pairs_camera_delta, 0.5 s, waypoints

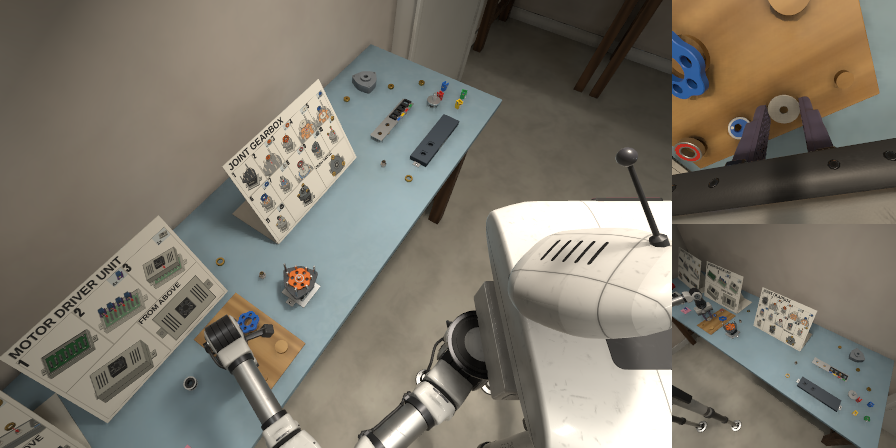R -233 349 1072, 1 53 85, 64 65 -41, 32. Base. Camera 1968, -1 -53 -85

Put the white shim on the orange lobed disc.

position x=+5 y=-44 z=-55 rotation rx=+0.0 ry=+0.3 rz=+0.4 grip=-5
